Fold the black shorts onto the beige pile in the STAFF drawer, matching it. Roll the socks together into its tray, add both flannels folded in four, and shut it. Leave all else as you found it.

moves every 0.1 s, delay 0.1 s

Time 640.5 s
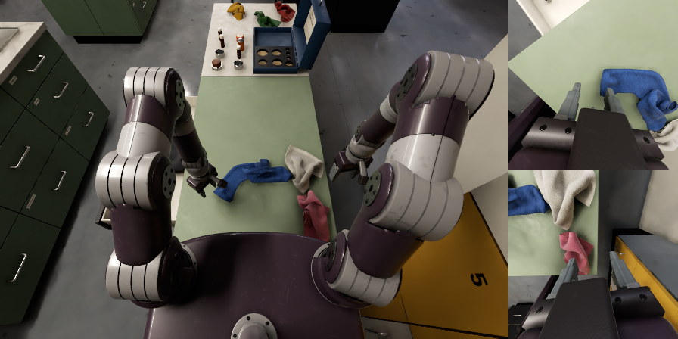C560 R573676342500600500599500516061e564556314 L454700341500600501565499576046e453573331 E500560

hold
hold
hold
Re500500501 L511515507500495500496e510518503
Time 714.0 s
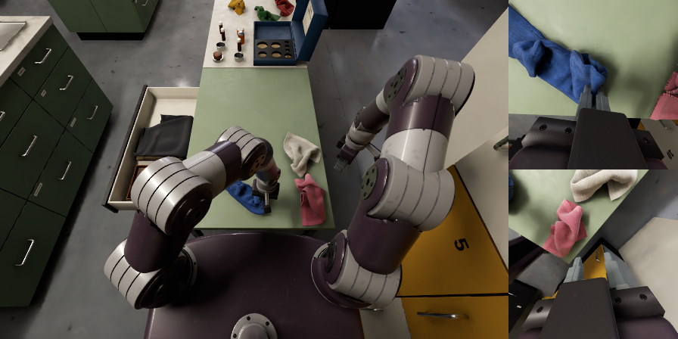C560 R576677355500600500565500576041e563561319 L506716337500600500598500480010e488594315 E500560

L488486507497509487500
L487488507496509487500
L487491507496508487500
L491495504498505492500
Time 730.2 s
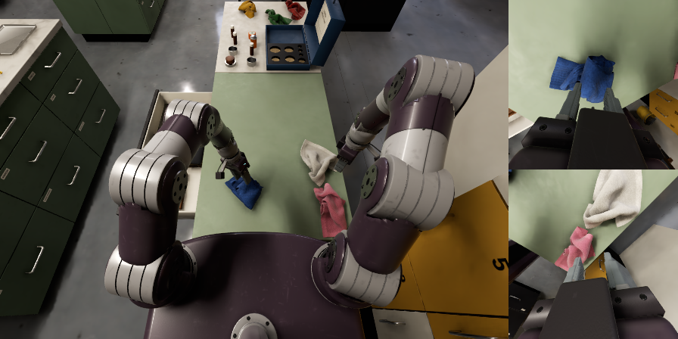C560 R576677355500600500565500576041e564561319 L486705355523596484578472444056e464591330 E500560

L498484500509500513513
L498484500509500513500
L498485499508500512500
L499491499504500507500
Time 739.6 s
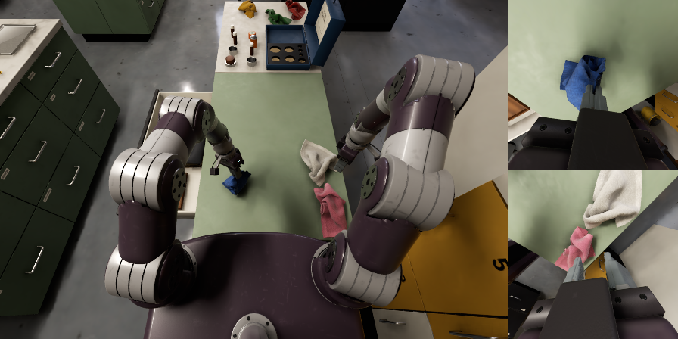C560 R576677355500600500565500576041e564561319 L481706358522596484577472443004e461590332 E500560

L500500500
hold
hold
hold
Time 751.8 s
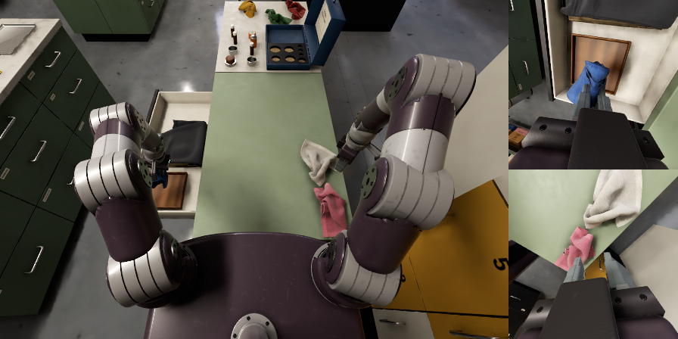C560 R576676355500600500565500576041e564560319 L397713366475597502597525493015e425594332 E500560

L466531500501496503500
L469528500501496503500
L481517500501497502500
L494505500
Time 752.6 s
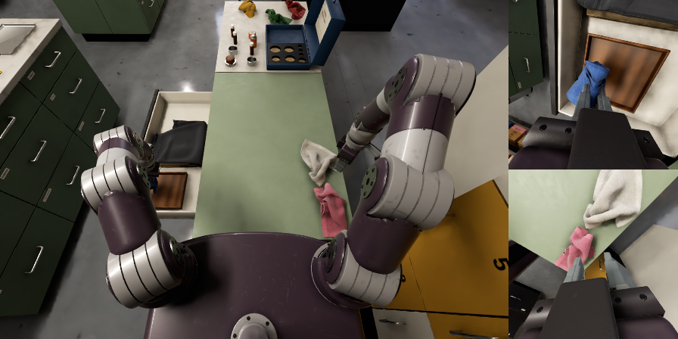C560 R576676355500600500565500576041e564560319 L383726366472596500596528498015e416613331 E500560

hold
L500500500
hold
hold
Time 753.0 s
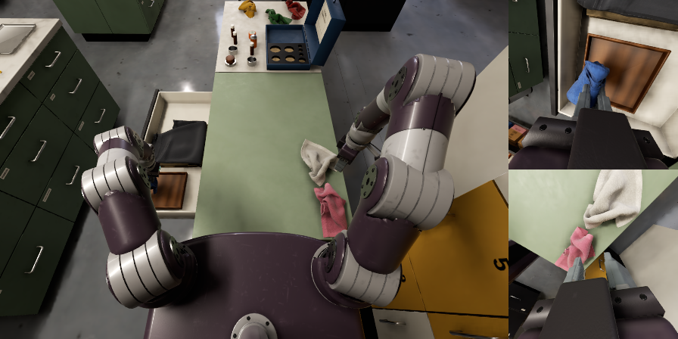C560 R576676355500600500565500576041e564560319 L383727367472596500596528498015e416613331 E500560

hold
hold
hold
L501499499500499500500
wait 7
L500509498501499501500
L500519497501499502500
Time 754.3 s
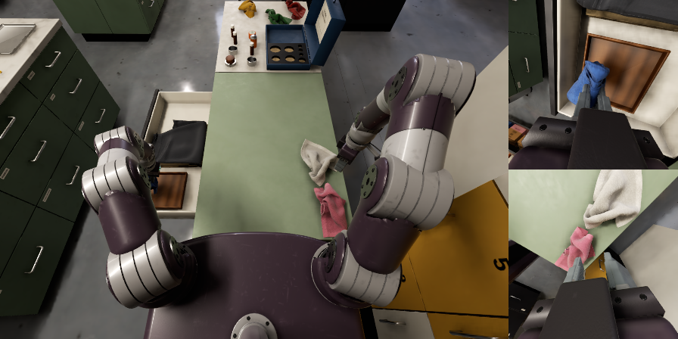C560 R576676355500600500565500576041e564560319 L383727367473596500596527498015e416613331 E500560

L500523497500500503500
L501522497500500503500
L504523497501499504500
L508524498501499504500
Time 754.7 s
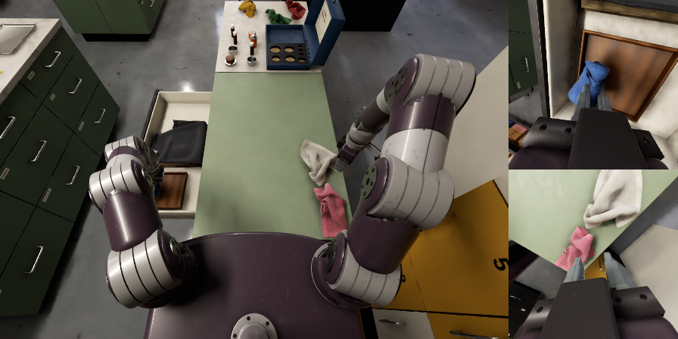C560 R576676355500600500565500576041e564560319 L383737365470595500595530498015e418623330 E500560

L512522499501500504500
L515520500501500503500
L517518500
L516515499
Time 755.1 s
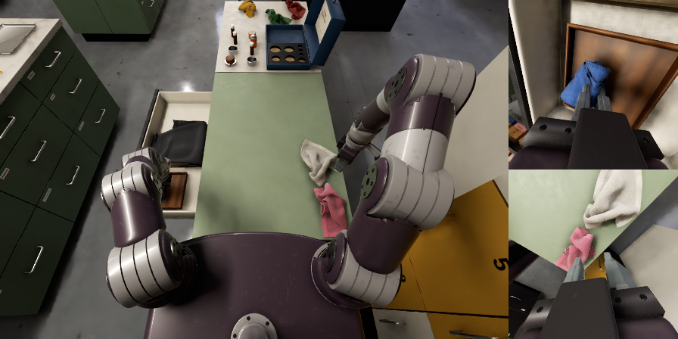C560 R576676355500600500565500576041e564560319 L388747365465594500594535499015e423635329 E500560

L510508499
L504503498500500500500
L501501498
hold
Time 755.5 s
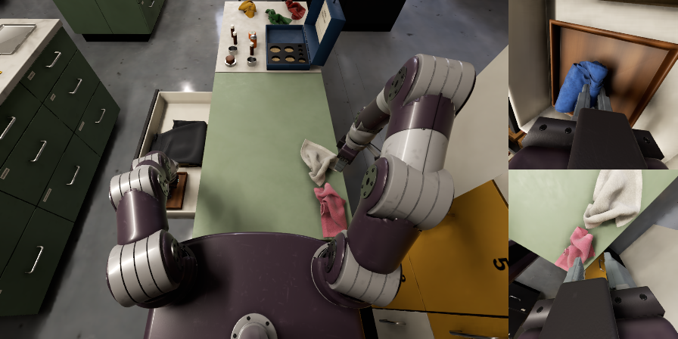C560 R576676355500600500565500576041e564560319 L392751365463593501593537499015e426639329 E500560

hold
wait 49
L503501498500500497515
L506501498500500495532
L509501498500500494500
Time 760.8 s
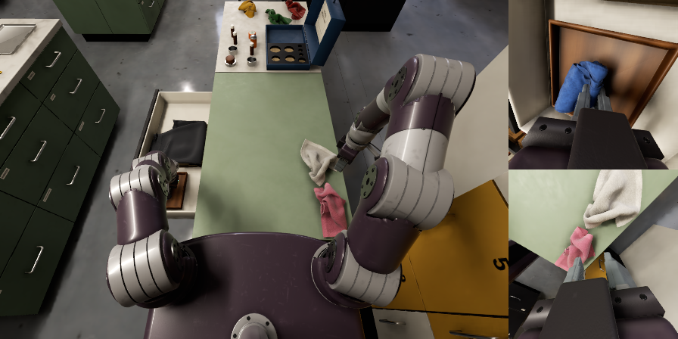C560 R576676355500600500565500576041e564560319 L392751365465594501594535498023e426638329 E500560

L509499499500500493516
L509497499500500493500
L509494498500500495500
L508479499501500495500
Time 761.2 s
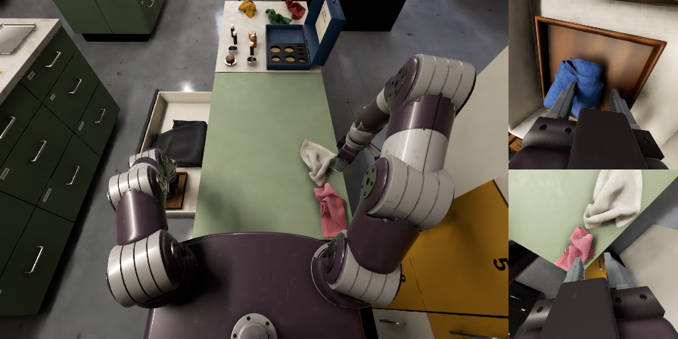C560 R576676355500600500565500576041e564560319 L396751365474596500596526498064e425636330 E500560

L507463499500500495500
L504458500500500496500
L502459501500500496494
L502459501499500496500
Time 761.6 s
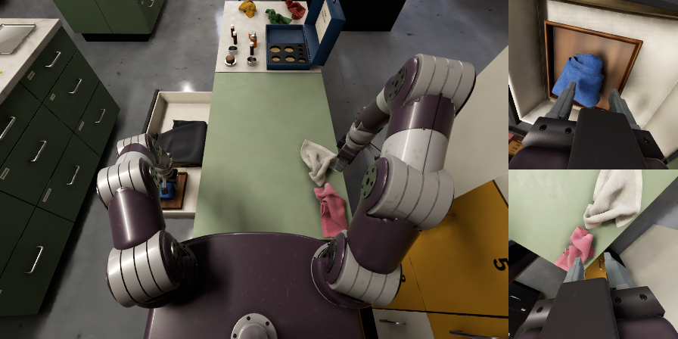C560 R576676355500600500565500576041e564560319 L399738365480598501598520498064e423620333 E500560

L502459502499500496494
L502460502499500496500
L501460502499500496497
L501459502500500496500
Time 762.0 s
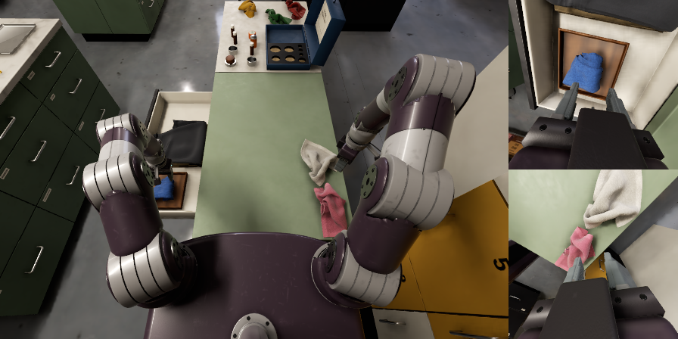C560 R576676355500600500565500576041e564560319 L400721367485599501599515498054e422603333 E500560

L502462502500500497500
L501476500499500498500
hold
hold
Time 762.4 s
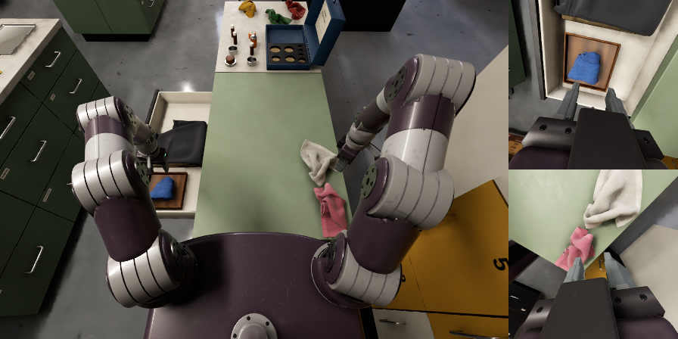C560 R576676355500600500565500576041e564560319 L400706368489599500599511498051e421590332 E500560

L500499500
hold
hold
B500495500
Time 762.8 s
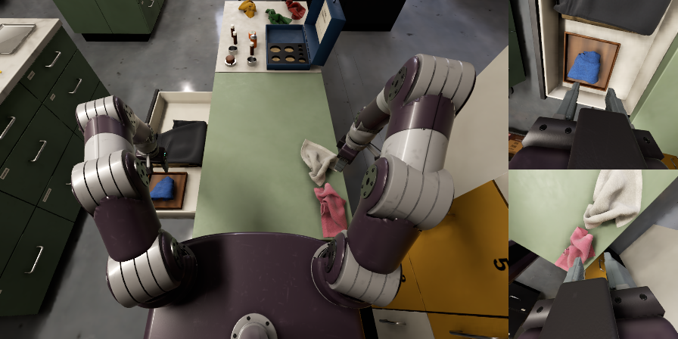C560 R576676355500600500565500576041e564560319 L400706368490599500599510498051e421590331 E500560

B499482499
B499467499
B499459499
B499460499
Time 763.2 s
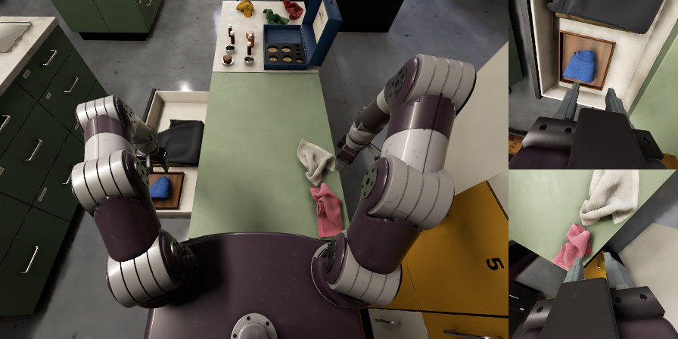C560 R578676355501600500565500576041e568560319 L402707368490600500600510498051e425590331 E500560

L501499499 B499471499
B500487499
B508499500
B520502500
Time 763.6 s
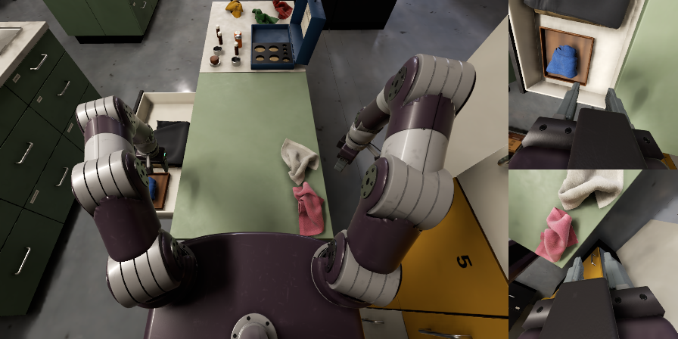C560 R574677355499600500565501576041e560560319 L398705368489599500599511498051e417590332 E500560

B533501500
B543500500
B548500500
B548499500
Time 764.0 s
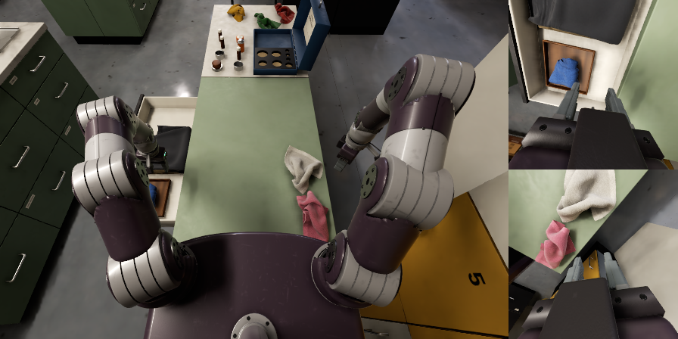C560 R577676356500600500565500576041e565561321 L401706369490599500599510498051e423590333 E500560

B544500501
B534500501
B521500500
B508500500
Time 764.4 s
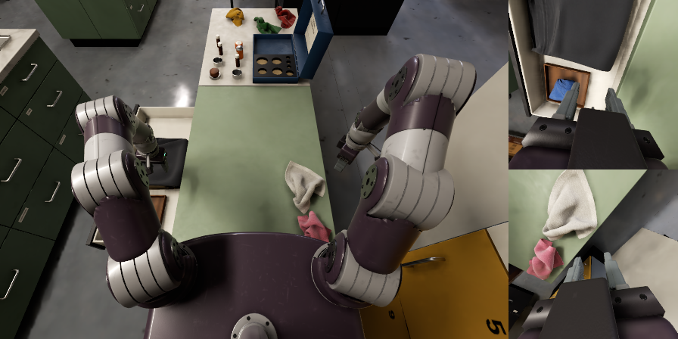C560 R576677354500600500565500576041e564560316 L400706367490599499599510498051e421590329 E500560

hold
hold
hold
hold
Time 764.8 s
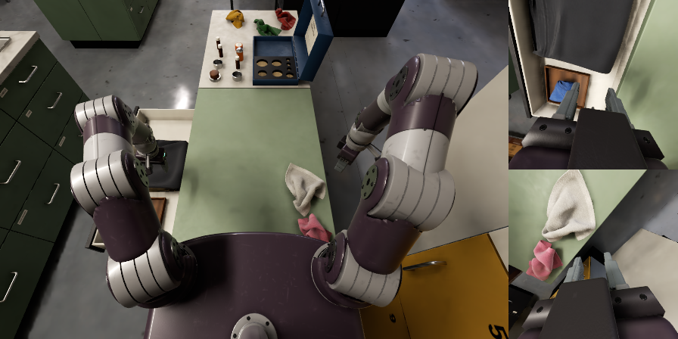C560 R576676355500600500565500576041e564560319 L400705368490599500599510498051e421590332 E500560

hold
hold
hold
hold
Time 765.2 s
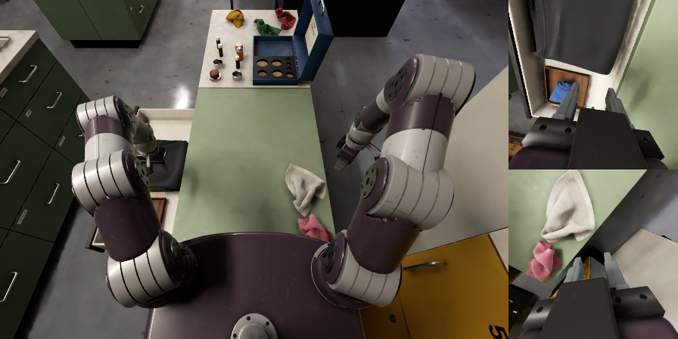C560 R576677355500600500565500576041e564560318 L400706368490599500599510498051e421590331 E500560

hold
B501500500
B510499497
B524498493
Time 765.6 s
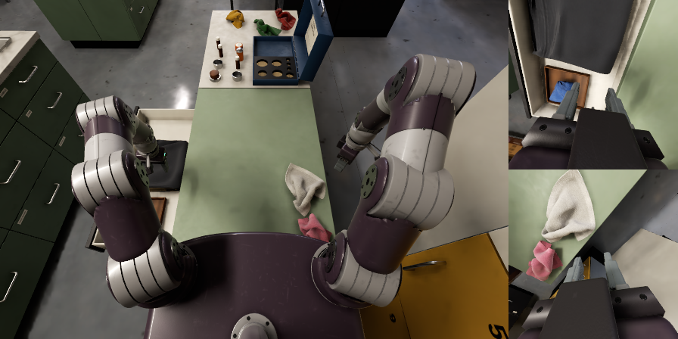C560 R576676355500600500565500576041e564560319 L400706368490599500599510498051e421590332 E500560

B534496490
B536496490
B530497492
B517498496
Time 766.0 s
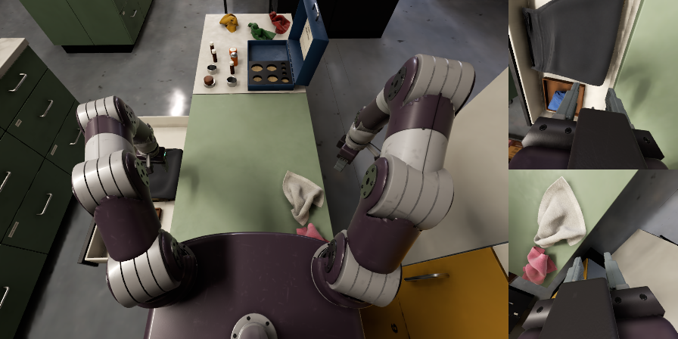C560 R576677355500600500565500576041e564561319 L400706368490599500599510498051e421590331 E500560

hold
hold
hold
hold
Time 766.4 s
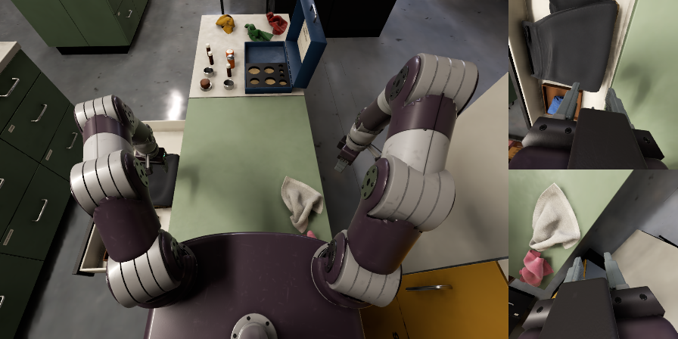C560 R576676354500600500565500576041e564560318 L400705367490599500599510498051e421589331 E500560

hold
hold
hold
hold
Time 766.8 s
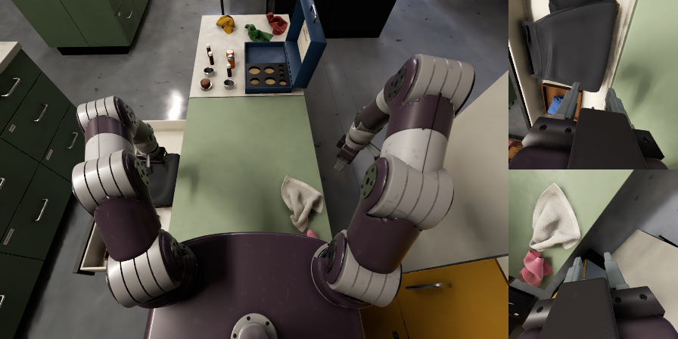C560 R576677355500600500565500576041e564561318 L400706368490599499599510498051e421590331 E500560

hold
R498502496500505500500 L519495498500507499500
R497506494500510500500 L539492499499515499497
R497507492500511500500 L546490498499517499500
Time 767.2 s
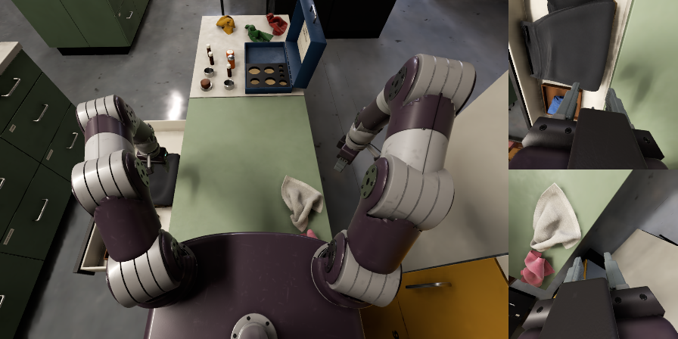C560 R576677354500600500567500574041e564560319 L404705368490600500599510494051e424589332 E500560

R497507491500511500500 L546489497499517498500
R496506491500511500500 L545490495499517497500
R495506491500511500500 L545490496499517497500
R495506491500511500500 L545490497499517497500
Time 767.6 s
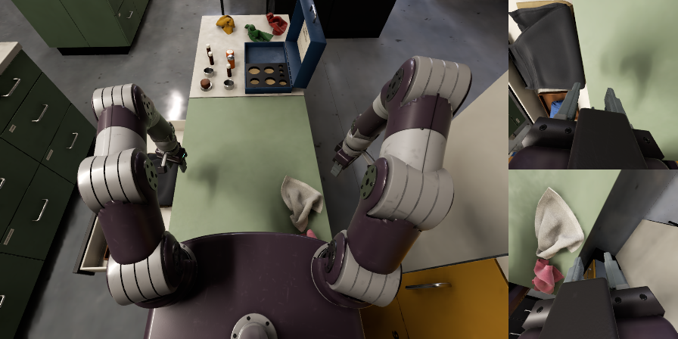C560 R574680351500600500579500561041e563561319 L423701366492600501595508468048e434582332 E500560

R496506492501511500500 L546490497499517498500
R496506492501511500500 L546490496499518498500
R496506491500511500500 L546490496499518497497
R495506491500512501500 L545490496499517497500
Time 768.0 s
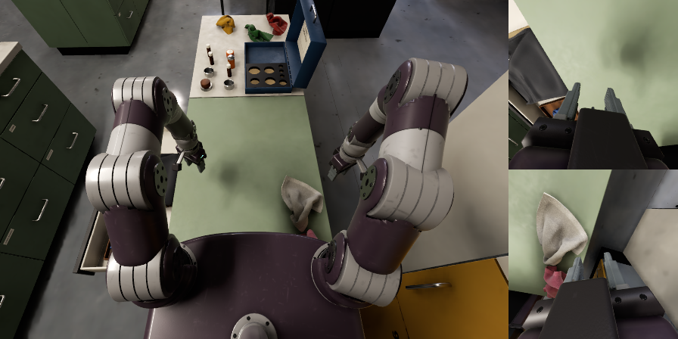C560 R572683347500600500589500546041e563562319 L443697365495600502583505445048e447577331 E500560

R495506492500511501500 L545490496499517498500
R496506491500511500500 L545490496499517498500
R496506491500511500500 L545491496498517497500
R495508491500512500500 L545497498499517498500
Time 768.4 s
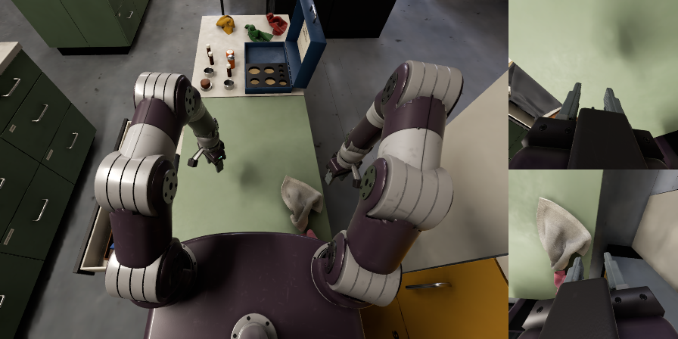C560 R570687344500600500595500530041e563564320 L462693364498600501566502425045e459574329 E500560

R496510491500512500497 L544504499500517499500
R496510491500511500500 L544506499500517499500
R496510491500511500500 L545507499500516499500
R496510490500512500500 L544507499500516499500
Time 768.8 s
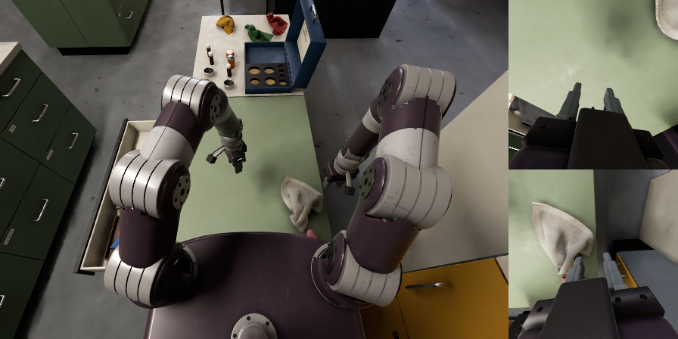C560 R568691341500600500599500512038e563567321 L482693363499600500545500411045e471576328 E500560

R496510490500512500500 L544507500500516499497
R496509491501512500500 L544507499500517499500
R496510491501512500500 L544507499500517499500
R496510491500511500500 L544507499500516499500
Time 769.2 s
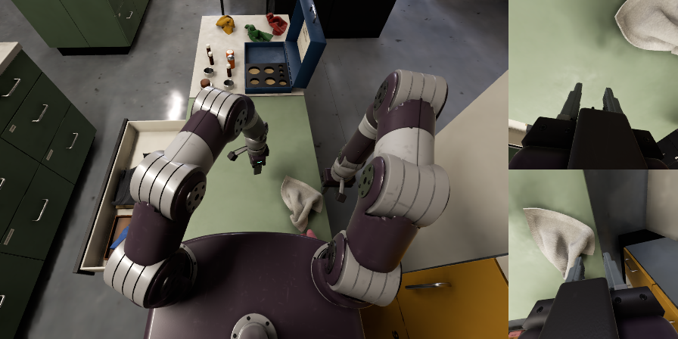C560 R567696337500600500600500494038e563570323 L501697363499600500521500402042e482582327 E500560

R496510491500511500500 L544507500501516499500
R495510491500512500500 L544507499501516500500
R495510490500512500497e500509505 L544507499500516500500
R496510490500512500500e501509507 L543507499500517499500
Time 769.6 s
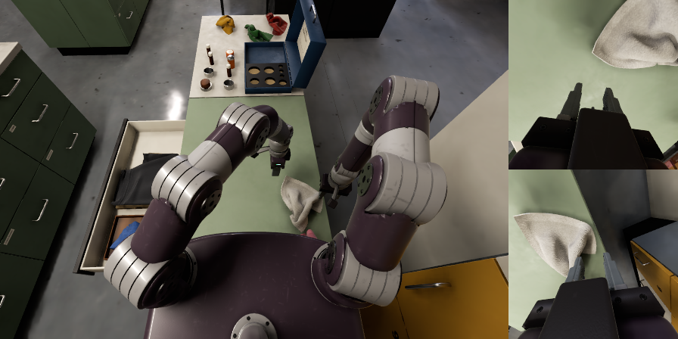C560 R565701333500600500597500476038e563574324 L520701363499600500497500400042e493591325 E500560

R496509492500511500500e503509507 L540506499500516499500
R497505494500506500500e502506504 L525503499500509499500
Re501502501
hold
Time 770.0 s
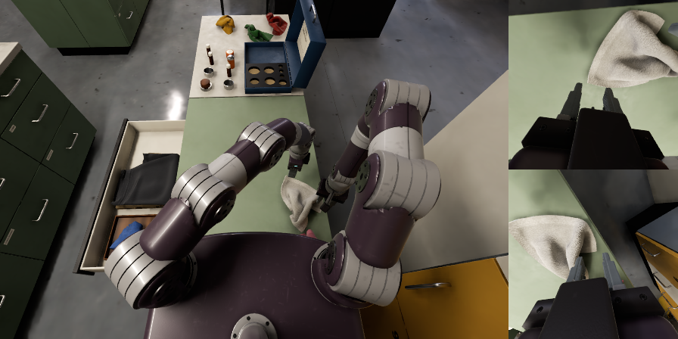C560 R564705330500600500592500461035e563578327 L536703363499600499477499403042e500602322 E500560

hold
hold
hold
R499499500
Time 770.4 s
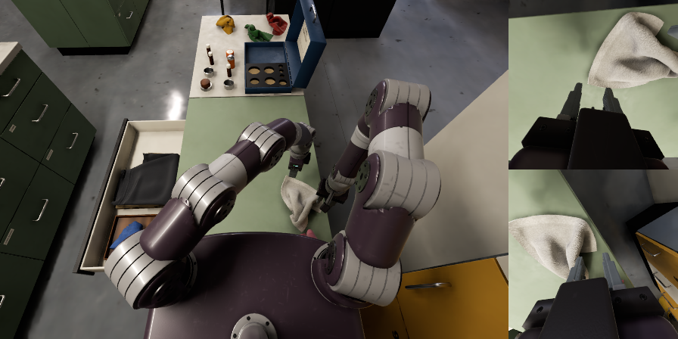C560 R564705330500600500592500462035e563577327 L536703363500600500476500403042e501602322 E500560

R499499500
hold
hold
R500515500 L499516501
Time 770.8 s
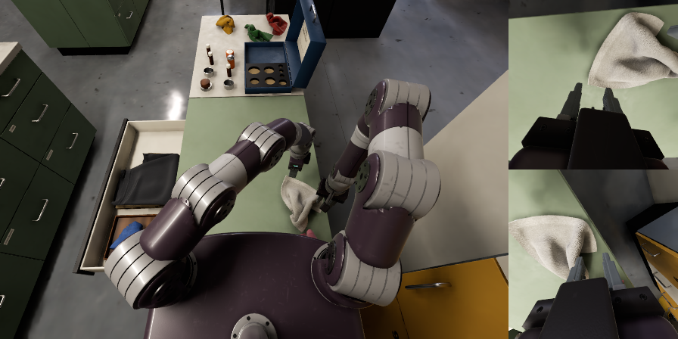C560 R564705330500600500592500462035e563577327 L536703363500600500476500403042e501602322 E500560

R500530500 L500534502
R500536501 L500542502
R500533501 L500539502
R499524500 L500529501
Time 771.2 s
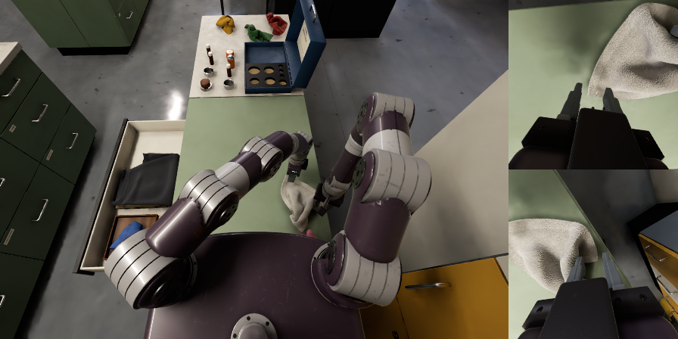C560 R564718330500600499592500462035e564588330 L536718364499600499476499403042e501615323 E500560

R499515499 L499517499
R499507498 L498507498
hold
hold
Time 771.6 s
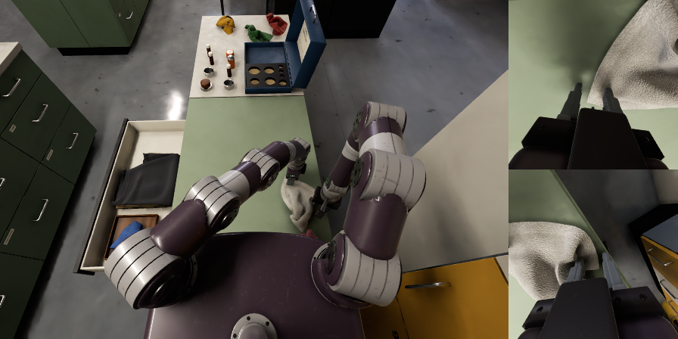C560 R565723331500600501592500462035e565596332 L537724365500600500476500403041e500626322 E500560

hold
R497502500500501500492 L499500497501500500490
R495501501500501500483 L498500494501500500480
R494501501 L498500493
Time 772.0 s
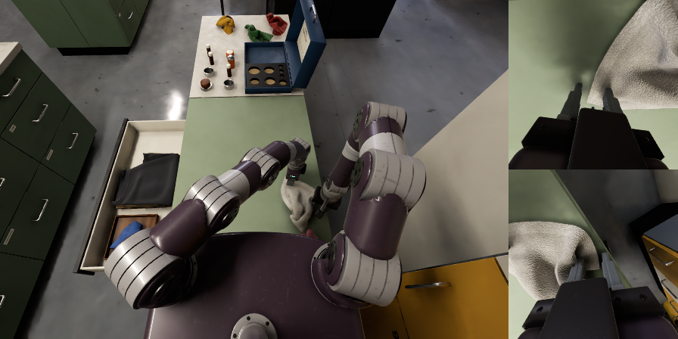C560 R564723331499600501592501461019e565596332 L537724364500600500476500403027e500625322 E500560

R494501501499500499491 L498500494500500500490
R494501501 L498500493
R494502501500499499495 L497500492500500500494
R495501500 L498500493500500500494
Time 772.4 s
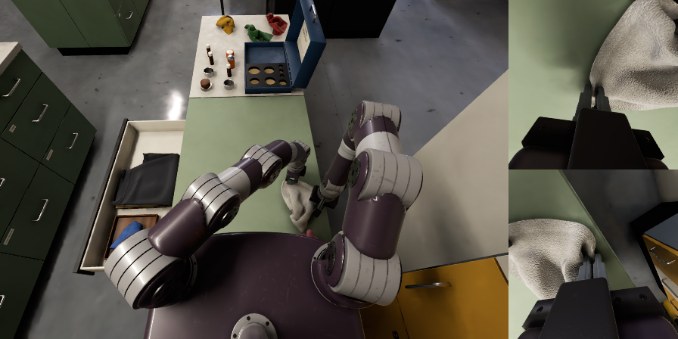C560 R562723332500600500592500461004e563596333 L536724361500600500476500403006e501621322 E500560

R496501500500500500500 L498501495
hold
hold
L499500498500500500490
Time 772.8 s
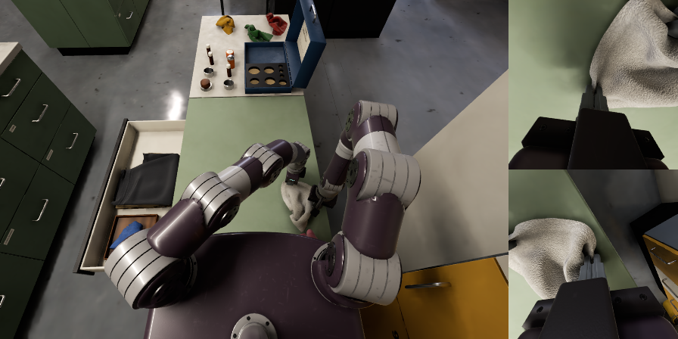C560 R561723333500600500592500461004e561596333 L536724360500600500476500403006e501620322 E500560

hold
hold
R498484501500493500500 L494482499
R497466503500487500500 L490465499500498500500
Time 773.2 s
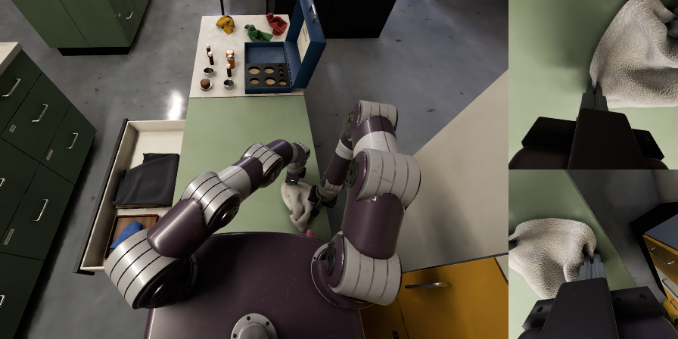C560 R560722332500600500593500463004e561596333 L535723360500600500476500403005e501619321 E500560

R496457503500484500500 L489456499
R495458503500484500500 L487457498499498500500
R494465504500484500500 L484464498499497500500
R493473506499483500500 L481473499
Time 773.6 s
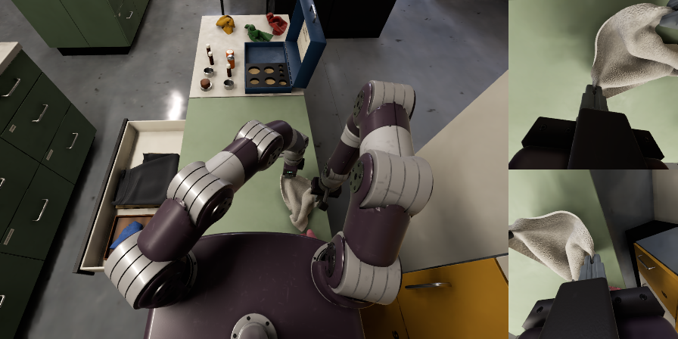C560 R559705335500600501599500485004e559580329 L531706360501600500480500402005e499600322 E500560

R491476508499483499500 L480476499500498501500
R491477508500483500500 L479476499500497501500
R491477506500484500500 L479476498
R490477505500484500500 L480477498500498500500
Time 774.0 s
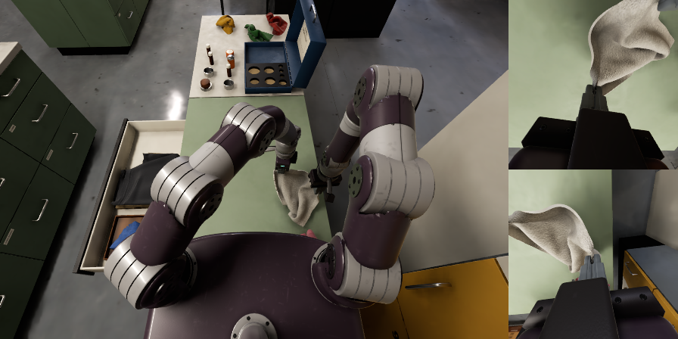C560 R556694338500600500599500511004e554569326 L522696360500600500483500401005e494587322 E500560

R491477506500484500500 L480476499500497500500
R491477507500484500500 L480476498499497501500
R491477507500484500500 L479477498499497501500
R491477507500484500500 L479477499500498500500
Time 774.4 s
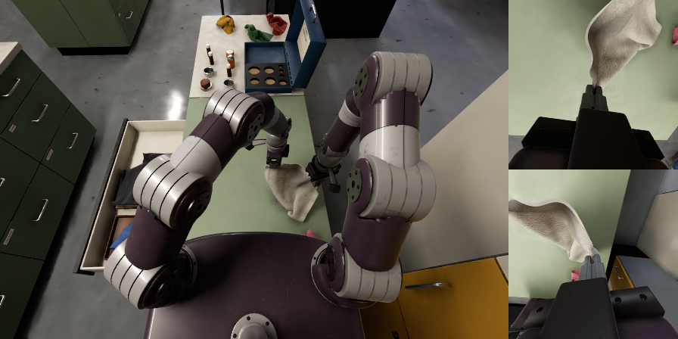C560 R552684341500600500594500535004e551561323 L514685359500600500486500401005e488576321 E500560

R491477507500484500500 L480477499500498500500
R491477507500484500500 L480477498500497500500
R491477506500483500500 L480477498500497501500
R490477506500483500500 L480478498500498501500
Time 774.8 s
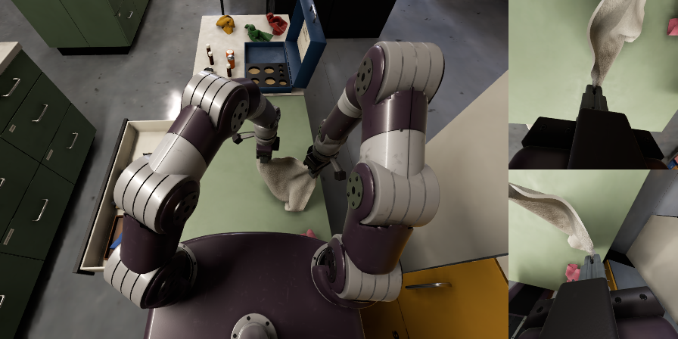C560 R548674345500600500582500557004e547554317 L505675359501600500490500401005e482567318 E500560

R489479506500484500500 L480479497500498500500
R487481507500484500500 L480481497500498500500
R485482506500484500500 L480482497500497501500
R485482506500484500500 L480482497
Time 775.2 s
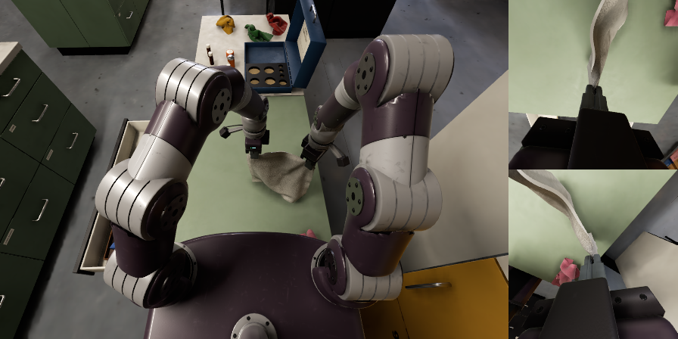C560 R544665348500600500566500576004e544549313 L497667359500600501493501400005e476559315 E500560

R486482506500484500500 L480482496499498500500
R486482506500484500500 L480482496499498500500
R486482506500484500500 L480482497500497500500
R486482506500484500500 L480482497
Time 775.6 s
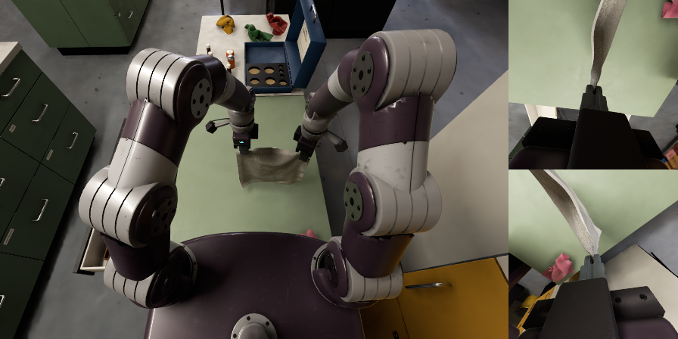C560 R537658351500600500545500589004e541545309 L488659358500600500496500400005e470553312 E500560

R485481506500484500500 L481482496500498501500
R486481506500484500500 L481482496500498501500
R486482506500484500500 L481482496500498500500
R486482506500484501500 L481482497500497500500
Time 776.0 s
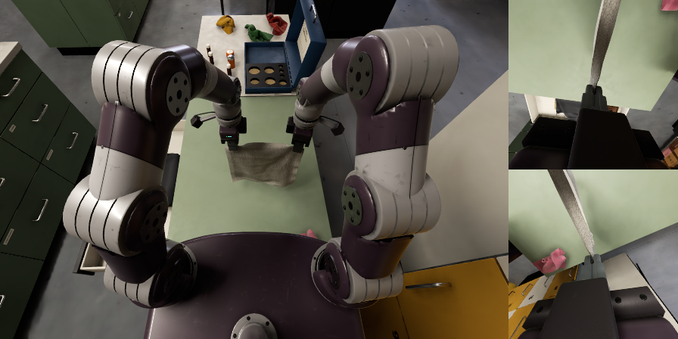C560 R531650354500600500522500598004e538543306 L480651357500600500499500400005e464548307 E500560

R486482505500484500500 L480482497
R488484505500485500500 L482483497500498501500
R493490503500490500500 L489489498
L495496498
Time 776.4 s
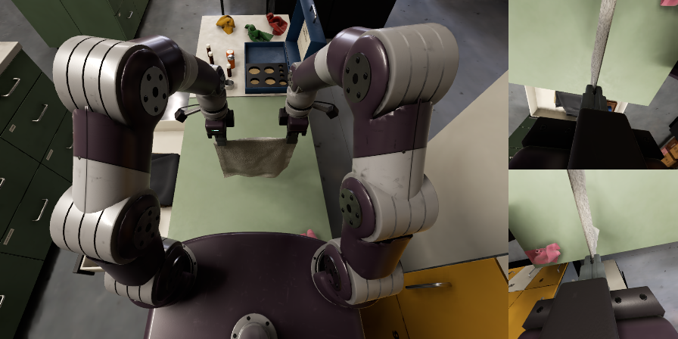C560 R526642357500600500499500600004e536541304 L472643356501600501502501400005e459543302 E500560

hold
R502500499
hold
hold
